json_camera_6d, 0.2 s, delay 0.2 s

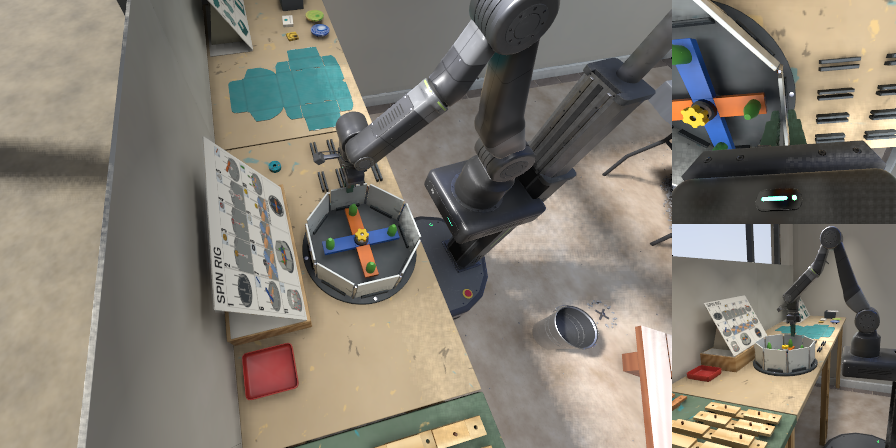R 38 -113 958, -2 47 88, -25 -86 45, 11. Base. Camera 917, 2 -47 -88
{"arm": {"position": [0.038, -0.113, 0.958], "rotation": [-0.969, 0.209, -0.129, -0.245, -0.857, 0.454], "gripper": 0.011}, "base": [0.000, 0.000, 0.000]}

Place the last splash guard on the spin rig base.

{"arm": {"position": [0.052, -0.145, 0.906], "rotation": [-0.969, 0.209, -0.129, -0.245, -0.857, 0.454], "gripper": 0.064}, "base": [0.000, 0.000, 0.000]}
